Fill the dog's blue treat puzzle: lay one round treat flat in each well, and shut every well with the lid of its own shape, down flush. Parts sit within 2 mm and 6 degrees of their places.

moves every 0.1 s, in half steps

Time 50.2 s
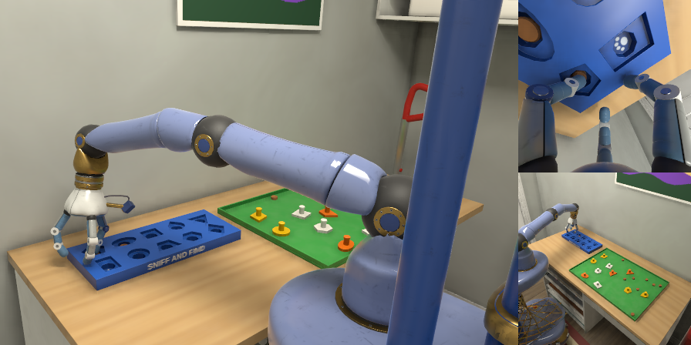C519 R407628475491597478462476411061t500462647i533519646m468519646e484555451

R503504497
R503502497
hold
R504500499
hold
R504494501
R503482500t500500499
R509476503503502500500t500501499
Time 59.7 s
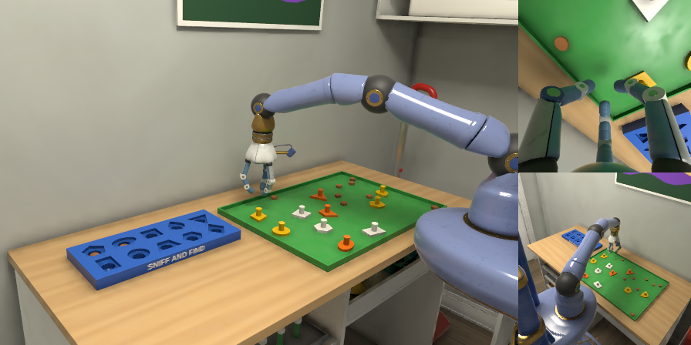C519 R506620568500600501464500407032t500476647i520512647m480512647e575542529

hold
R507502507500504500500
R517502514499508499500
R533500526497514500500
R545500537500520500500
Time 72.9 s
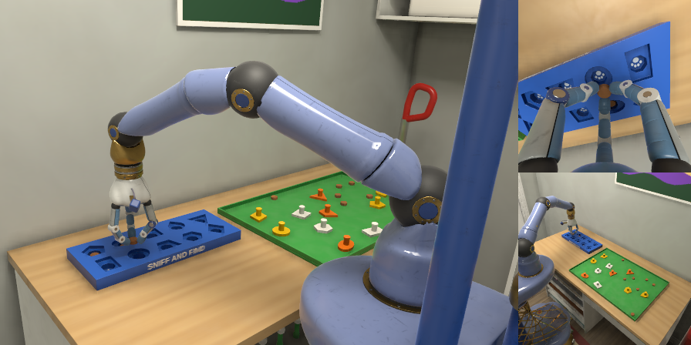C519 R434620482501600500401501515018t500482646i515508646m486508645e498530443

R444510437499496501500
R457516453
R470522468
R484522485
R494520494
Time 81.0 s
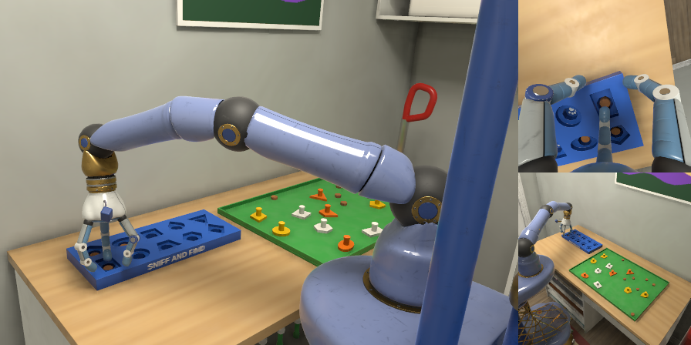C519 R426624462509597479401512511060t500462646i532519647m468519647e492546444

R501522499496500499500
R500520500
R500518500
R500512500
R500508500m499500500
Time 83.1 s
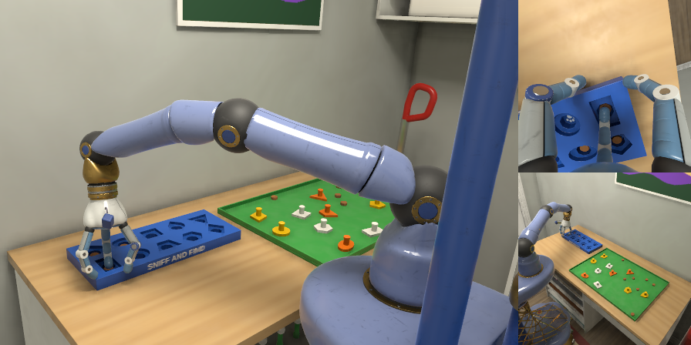C519 R426628461510597477401513511061t500462646i532519647m466520647e492546444

R500486500
R499478501503500500500m501500499
R497482509513500504500m502499499
R495490514524500509500
R493498516530500512500
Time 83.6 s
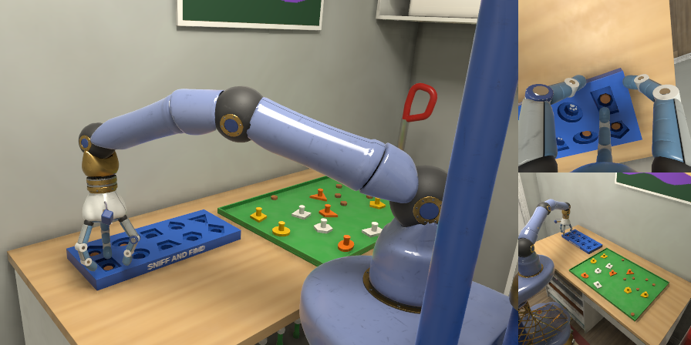C519 R426624463507599486401509512060t500462646i532519647m466519647e493541441

R493504516530498512500
R495506511519498510500
R497502503507500504500
R499500501
R500502500
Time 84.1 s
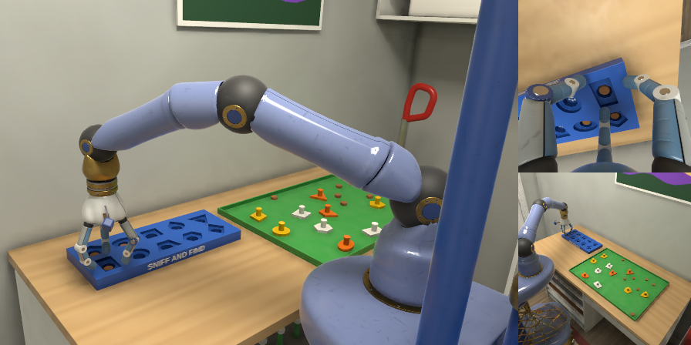C519 R424624465501600499401501512060t500462646i532519647m467519647e494535436

R501502501t500502500i498498500m503499500
R501492501501500501500t500508500i493496500m507496500
R506482503t500512500i490494500m510494500
R524484518t500503499i496498499m504498499
R544490535t500501500i499499500m501499500e520462502
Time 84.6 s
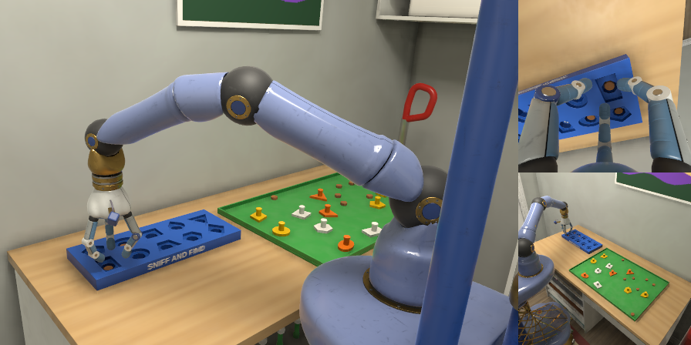C519 R428621468500600500401500512043t500470646i525514646m474515646e496532436

R563496550t500501500i500500501m501500500
R573498557t500505500i495497499m505497499
R583500566501500499500t500501500i498499500m501499500
R589500569t500501500i498499499m501499500
R589500569t500504499i495497499m505497499
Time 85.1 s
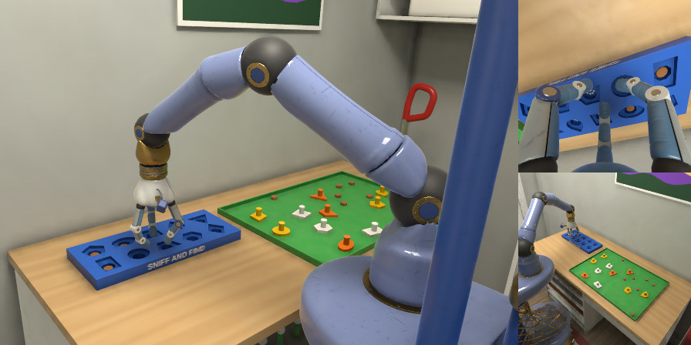C519 R449620484500600501401499512038t500473646i523513646m476514646e504520441

R589500569t500501500i499500500m501500500
R589502569t500503499i495497498m505497498
R589502569t500499501i502501501m499501501e532478531
R589500569e532482531
R589500569e532484533
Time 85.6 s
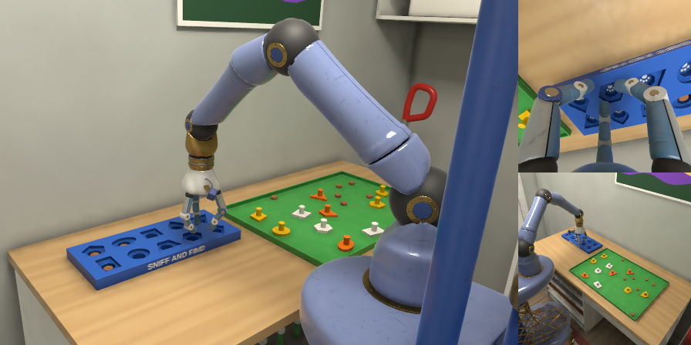C519 R472620502499600500401499512035t500474647i521512646m478513646e514512450

R589502569
R589502569
R589502569
R589502569
R589500569
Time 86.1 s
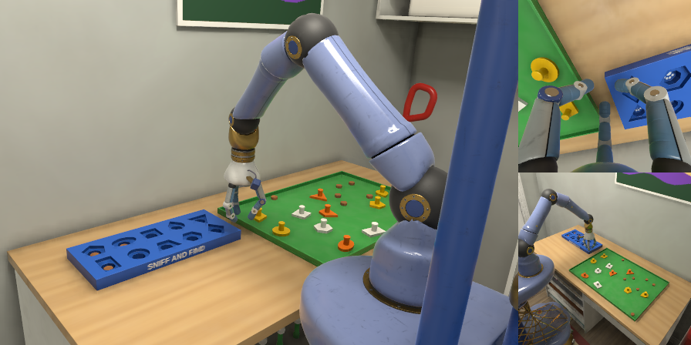C519 R496620521500600500401499512036t500474647i522513647m478513647e523510461

R589500569
R589502569
R589502569e530510540
R589502569
R589502569
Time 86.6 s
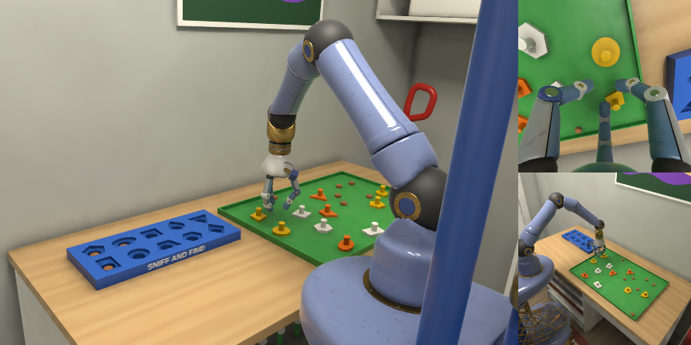C519 R520620539499600500401499512036t500474647i522513647m478513647e533512473

R589502569
R590502568
R588502568
R589502569
R589502569
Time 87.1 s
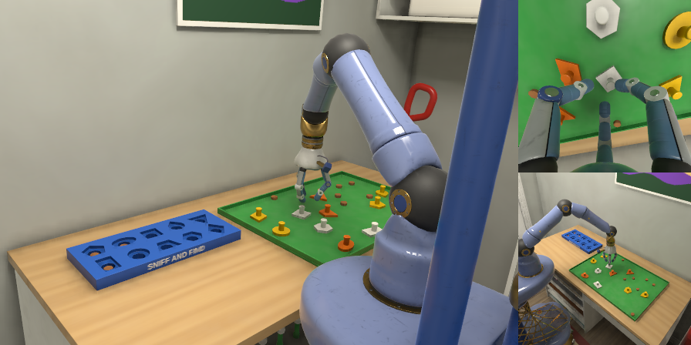C519 R541620556499600500401499512036t500474647i522513647m478513647e544518485

R589502569501500499500
R589504569e539546546
R586504566
R579504559500500500500
R572506552
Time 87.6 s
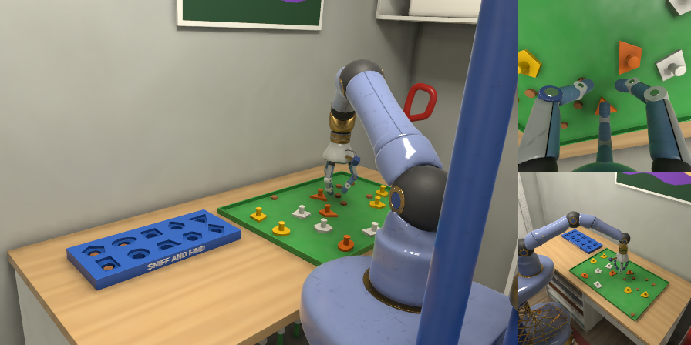C519 R566620575500600500401500512036t500474647i522513647m478513647e556531498

R556510543
R540512533
R523516519
R509518508
hold
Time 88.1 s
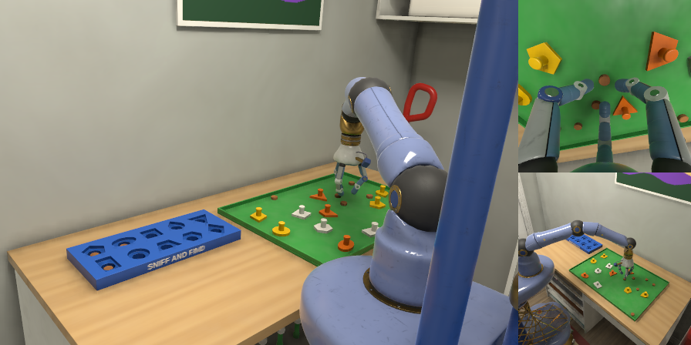C519 R574623581500600500401500512036t500474647i522513647m478513647e563541503

R500504500
hold
hold
R500514500
R501526499
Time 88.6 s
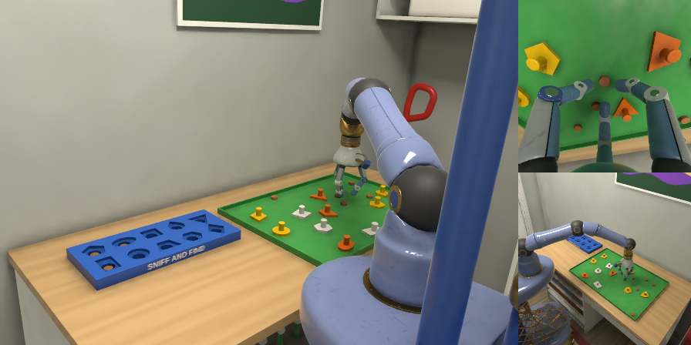C519 R574625581500600500401500512036t500474647i522513647m478513647e563541503

R501534499
R500536500
R500532500
R500524500
R500516500
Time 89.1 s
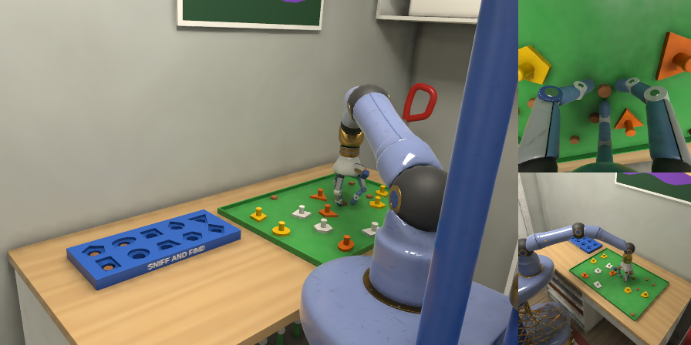C519 R574632581500600500401500512036t500474647i522513647m478513647e563545504

R500512500
hold
Rm499500500
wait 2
Rt500506500i496498500m504497500
R500504500t500511500i491495500m509494500
Rt500503499i496498499m503498499
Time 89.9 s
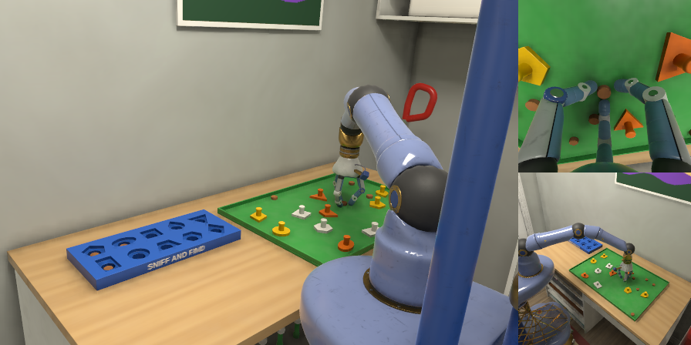C519 R574633581500600500401500512029t500479647i521512647m481511647e563545504

Rt500504498i492495497m506497497
Rt500504498i492495497m506497497
hold
hold
hold
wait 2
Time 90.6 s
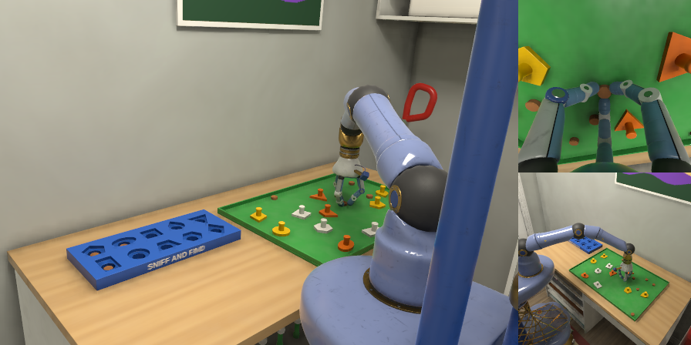C519 R574633581500600500401500512018t500482646i515508645m486508645e563545504

R500490500
R499478499
R490462493
R476454488
R451456475
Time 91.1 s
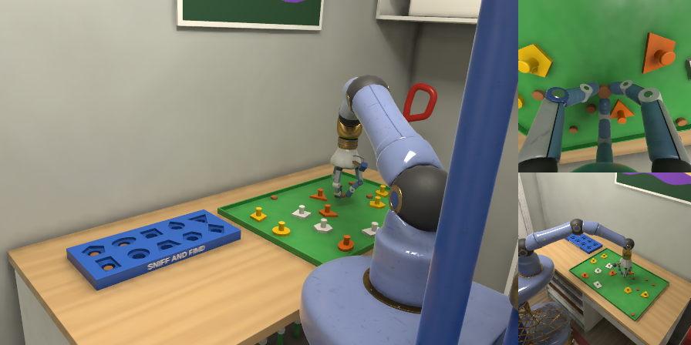C519 R571625579500600501401500512018t500482646i515508646m486508645e562539502

R429466462
R414480454
R406492451e438458463
R404500449
R403502448
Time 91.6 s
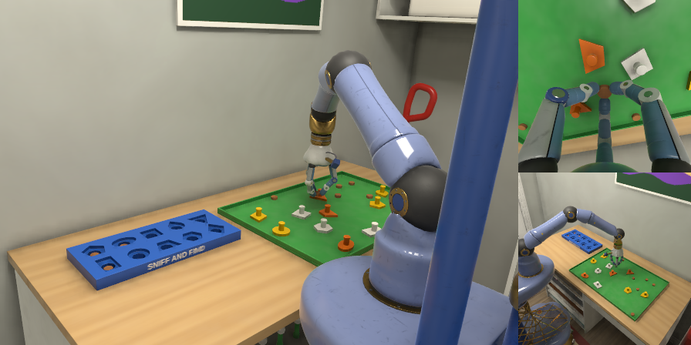C519 R546621566500600501401500512018t500482646i515508646m486508645e548526493

R403502448
R403502448
R403502448
R403502448
R404500449
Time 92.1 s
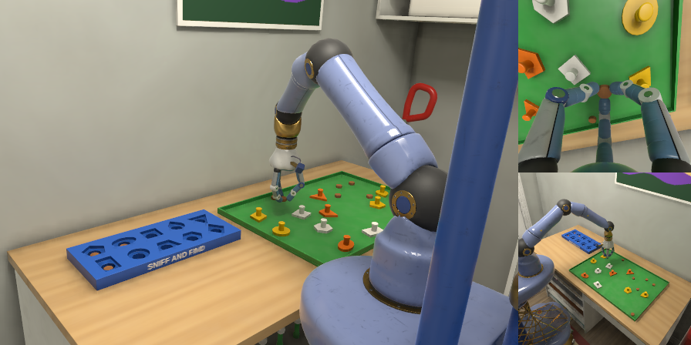C519 R523620554500600500401500512018t500482646i515508646m486508645e535521483

R403502448
R403502448e453498463
R401502450
R404502449
R403502448
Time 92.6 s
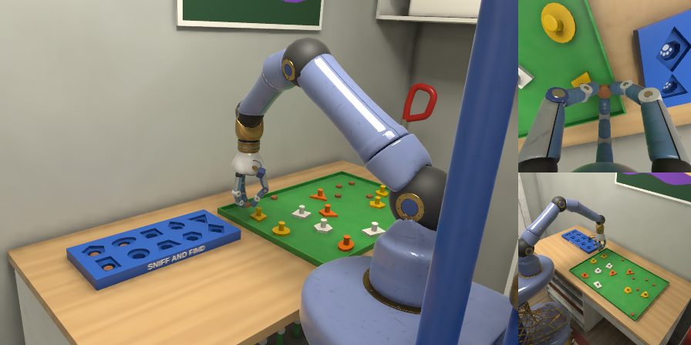C519 R497620540500600500401500512018t500482646i515508646m486508645e523520474

R403502448
R403504448i495498498m503498499
R403504448
R404502449
R403502448500500503500
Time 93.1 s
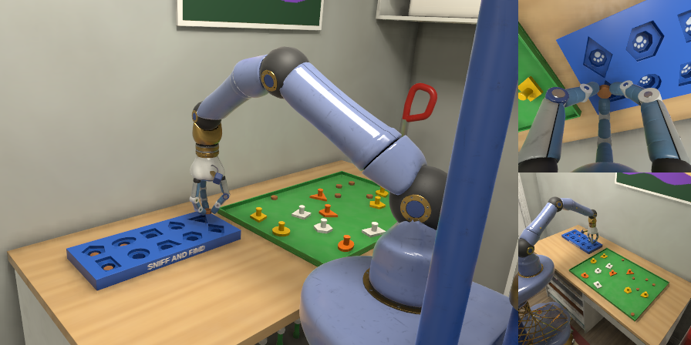C519 R471620526501600500401501512018t500483646i514509645m485508645e513525466

R404502449
R403504448e458536471
R406506448
R413508452
R426510459
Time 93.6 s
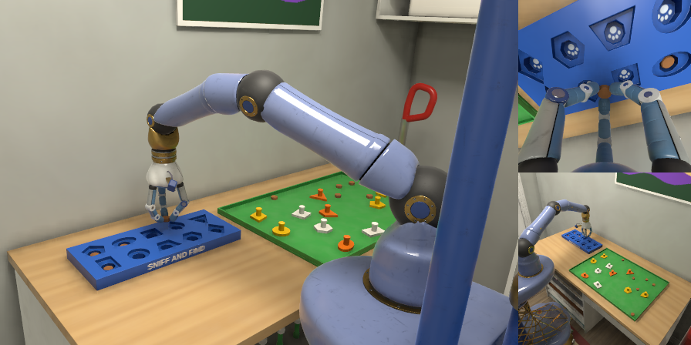C519 R446621513500600500401500512018t500483646i514509645m485508645e503535460

R443516470
R460522478
R477522489
R493520496
R500512500
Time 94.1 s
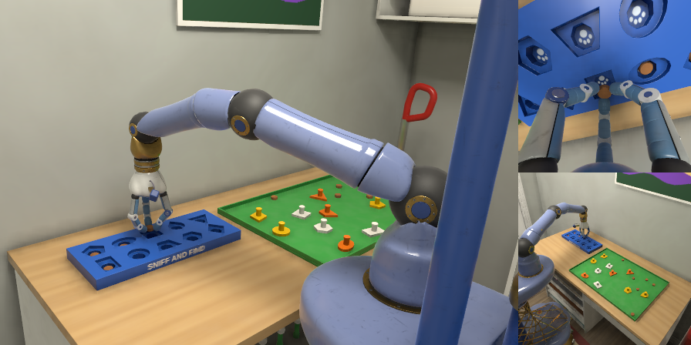C519 R437626508500600500401500512018t500483646i514509645m485508645e499544459

hold
hold
R503504500
R506508500i497497498m505499498
R506510500
hold
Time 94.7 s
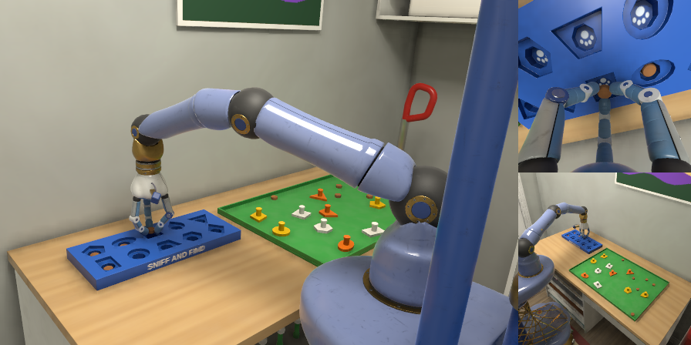C519 R438627508500600500401500512018t500483646i515508645m486508645e499543459

R500504500
Rt500501500i497499499m502499499
hold
Rm502498499
Ri498499499m502499499
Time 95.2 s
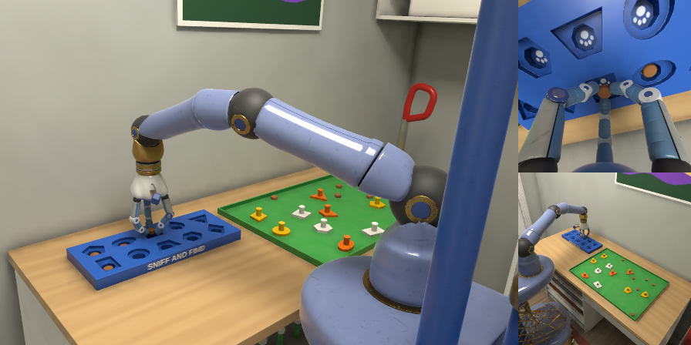C519 R438627508500600500401500512019t500482646i515508646m486508645e499544459

Rt500501500i499500500m501500500
Rt500499500i501500500m500501500
Ri501501500m499501500
Rt500498500i502501500m498501500
Rt500497500i502501500m498501500
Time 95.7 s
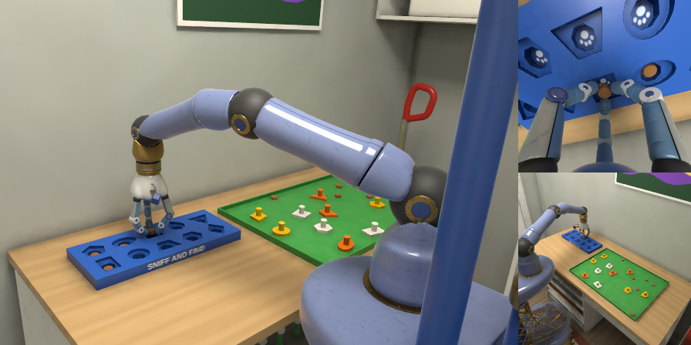C519 R438627508500600500401500512022t500481646i516509646m485509645e499544459

Ri502501500m498501500
Rt500498500m497501501
Ri502501501m497501501
Rt500499500i502501501
Rm498501500
Ri501501500m499501500
hold
R501500501501500499500t500497500i503502500m497502500
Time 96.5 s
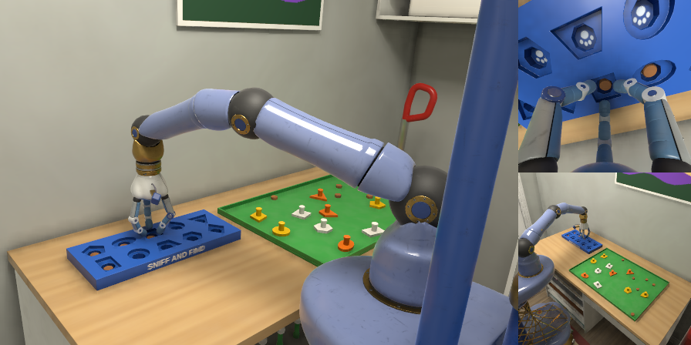C519 R438627508500600500401500512030t500477646i520511647m480511646e499544459

R504496504504502496500t500491500i507504500m493504500
R506490506507504496500t500487500i512507500m488507500
R507488507510504493500t500488500m489506500
R510490510511506491500i507504500
R512494514511506488500
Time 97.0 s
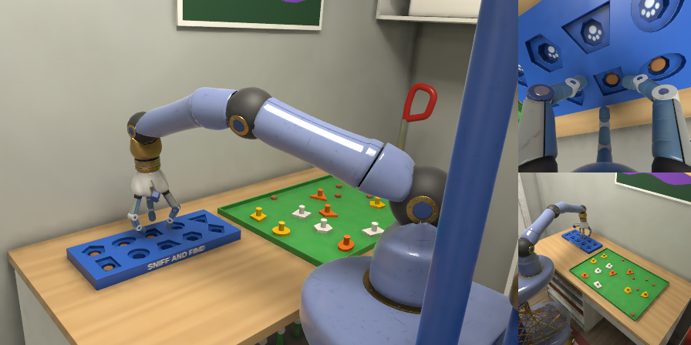C519 R440625510506600507402505517059t500462647i532518647m468518646e498543457

R512494514514506488500
R512496511514508488500
R510500510513506490500
R510504510511506491500
R507508507508504494500
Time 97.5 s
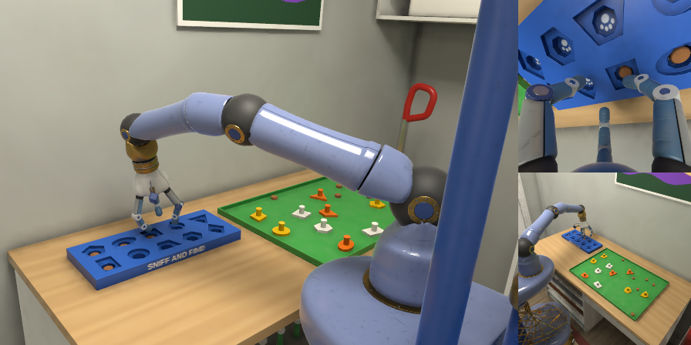C519 R443624514516597518403512523060t500462647i533519647m467519646e496546454

R504514504504502496500
R501522501
R501522501
R500516500
R500512500
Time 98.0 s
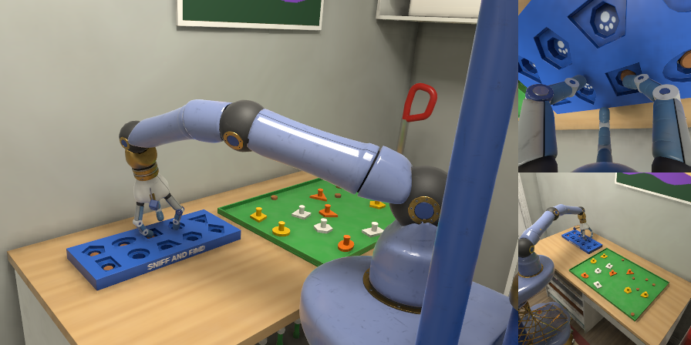C519 R443628514517597518404513524060t500462647i533519647m467519646e495549455

R500510500
R503506500
R504506501
R506504503i502501501
R506504503
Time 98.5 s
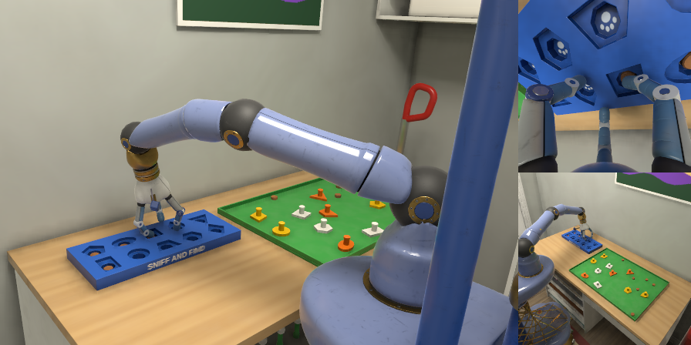C519 R444628514517597518404512524059t500462647i532518646m467519646e495548454

R506504503
hold
R504504501i503501501
R504504501
hold
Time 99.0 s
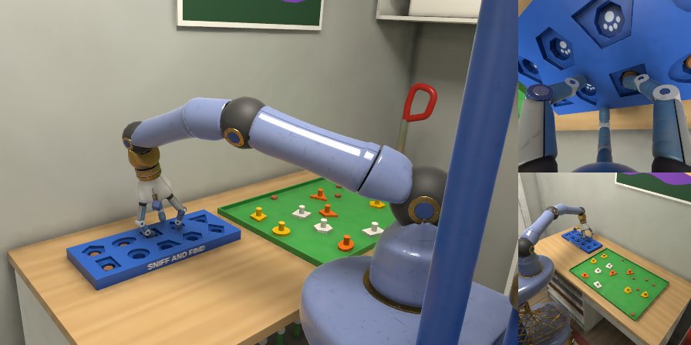C519 R445628515517597518404512524060t500462647i532519646m467519646e495547454

R501502501
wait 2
R501500499
hold
R500498500
R501494501i499500500
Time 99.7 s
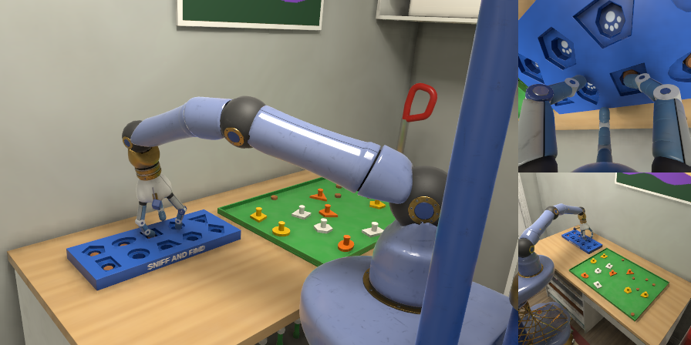C519 R445627515517597518404513524061t500462647i534520647m467519646e495547454

R501486501
R500478497
R494482489494500506500
R488490478489500512500
R484498468483500514500
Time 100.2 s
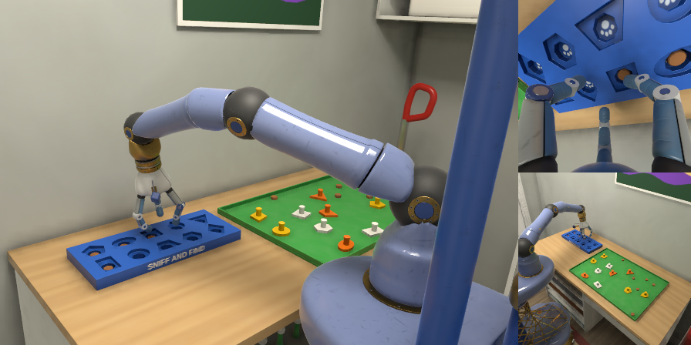C519 R443623511512598513403509523061t500462647i533520647m467519646e497543454

R482500461481500517500
R485504464481500517500
R488506472483500514500
R493504485
R497502494
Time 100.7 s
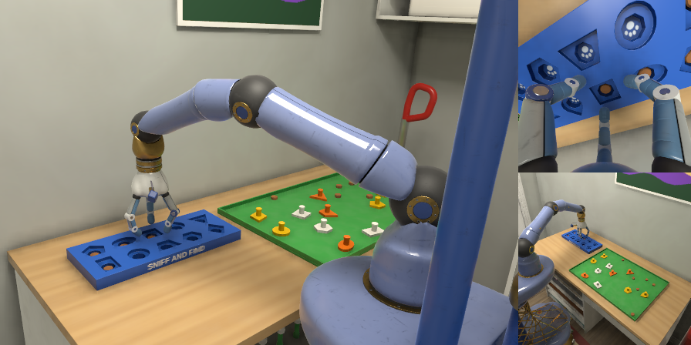C519 R440624504501600501403501522061t500462647i533520647m467519646e499537455

hold
hold
R501496501499500501500t500503500i497498499m502499500
R501488501497500503500t500508500i492495499m507496500
R500486500t500512500i489493500m510494500
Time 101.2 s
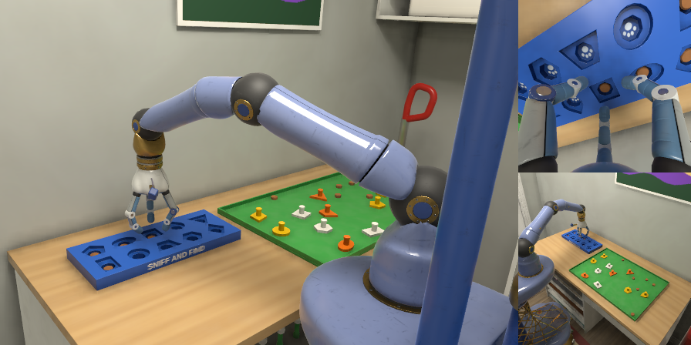C519 R439622504500600500403500522055t500465647i531518647m469518646e500536455

R500488500t500511500i490494500m510494500
R500492500t500503499i496498499m504498499
Rt500501500i498499500m501500500
Rt500501500i499499500m501500500
Rt500505499i495497499m505497499
Rt500502500i499499500m501499500
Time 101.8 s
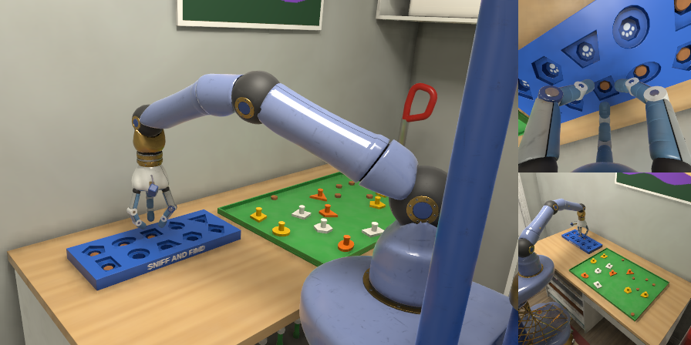C519 R439620504500600499403500522035t500475646i522512646m477513646e500535455

Rt500501499i498499499m502499499 B500497500
Rt500503499i495498498m504498498 B500487500
Rt500499501i501501501m500500501 B500473500
B500460499
Rt500498501 B500451499
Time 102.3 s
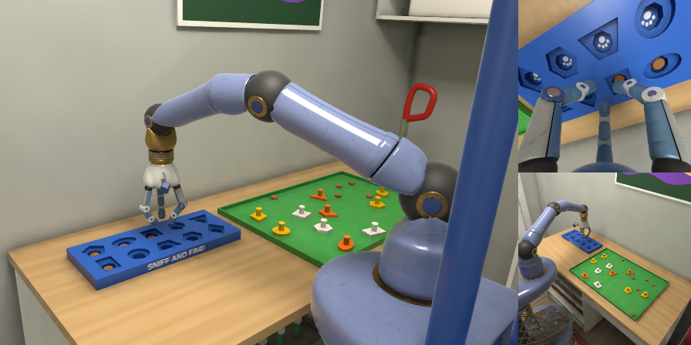C519 R447620511500600500403500522030t500477646i519511646m480512646e508535463

B500446499
B500444499
B500447499
B500455499
B500467499
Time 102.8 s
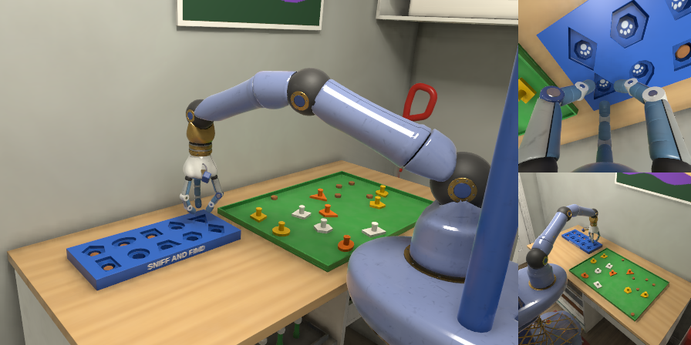C519 R468620530499600499403500523032t500476647i521512647m479512647e528535482

B500480500
hold
hold
hold
hold
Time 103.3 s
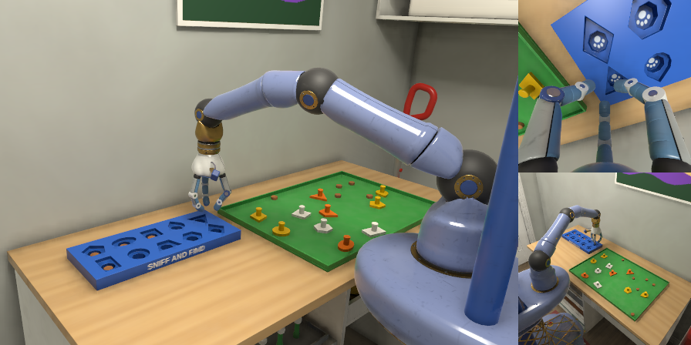C519 R471620533500600499403500523032t500476646i521512647m479512647e532535485

R509502508500502500500
R516502518501506499500
R529500533501510499500
R540502545500514500500
R555502558500520500500
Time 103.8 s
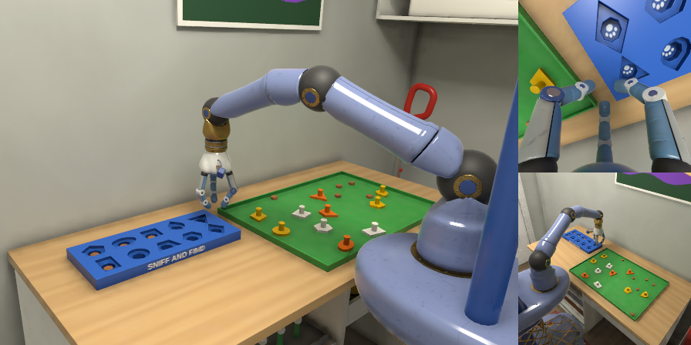C519 R477620540500600500404500529032t500476646i521512647m479512647e534534488

R564502570500524500500
R569500578500526500500
R574500582500526500500
R575502583500526500500
R575504583500526500500
